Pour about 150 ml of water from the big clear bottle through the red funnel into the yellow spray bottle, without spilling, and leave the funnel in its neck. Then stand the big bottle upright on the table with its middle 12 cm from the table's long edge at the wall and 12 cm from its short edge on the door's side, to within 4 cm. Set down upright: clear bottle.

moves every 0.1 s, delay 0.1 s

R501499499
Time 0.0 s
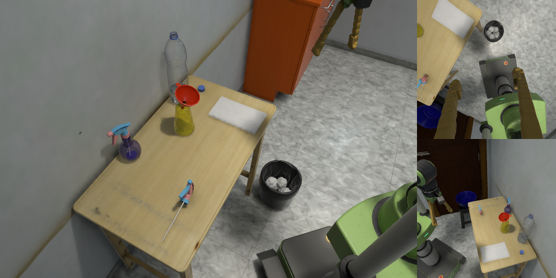C551 R583627429500600500596500528096e655539304

R498500500501499500500
R494503502503498501500
R488507507505497502500
R483511511507495503500
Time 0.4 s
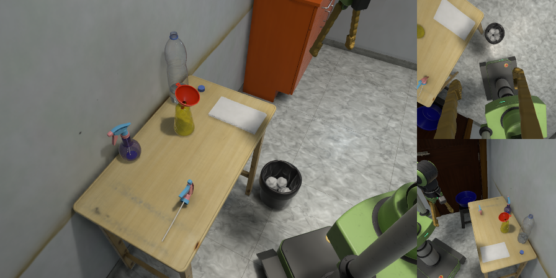C551 R582628430499600503595500530096e655539305

R476516517510493504500
R470521521513491505500
R467523524514491506500
R467524526515490508500
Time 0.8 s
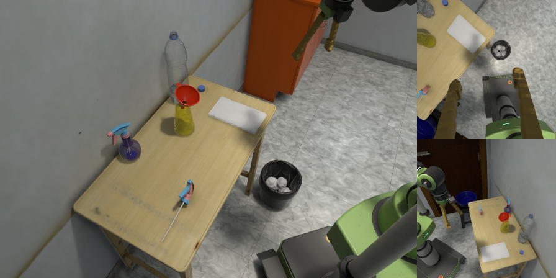C551 R569638440491598520591500542096e653538311

R468525526515490508500
R468526526514490509500
R466526527514490509500
R467525527514490510500
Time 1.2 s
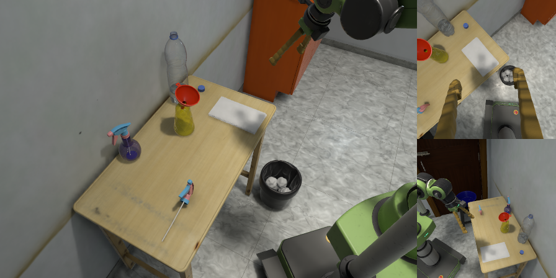C551 R556648451478591535584500554096e650536317

R467525526513490510500
R468526527513490510500
R467525527512490511500
R466525526512490512500
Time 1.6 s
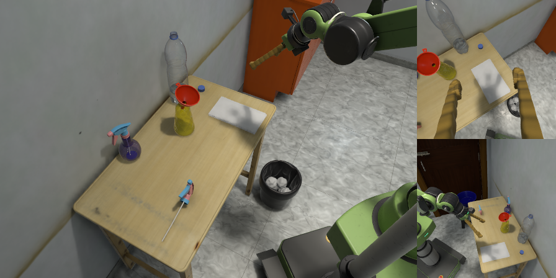C551 R542660463459578547575500566096e640535331

R466524525511491511500
R466523523510491511500
R466522522510491512500
R466521521509491512500
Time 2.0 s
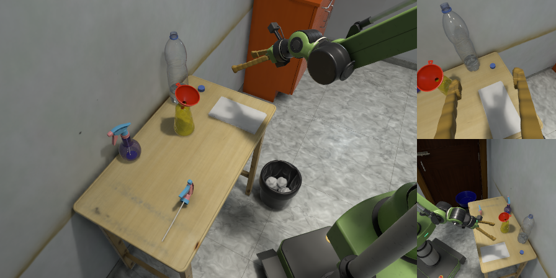C551 R526671474440561551565500576096e625538352

R464519519509491511500
R463518518508491511500
R462517517507491512500
R461517517507491513500
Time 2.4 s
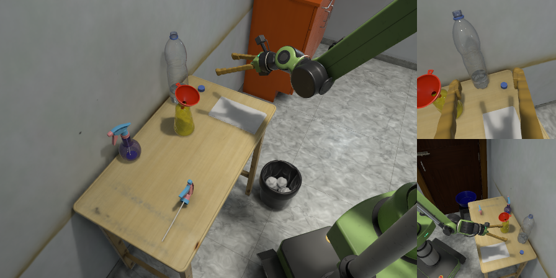C551 R510680483424543549555500584096e610547376

R460516515507491512500
R463513512506492511500
R469509509505493510500
R478505506504495507500
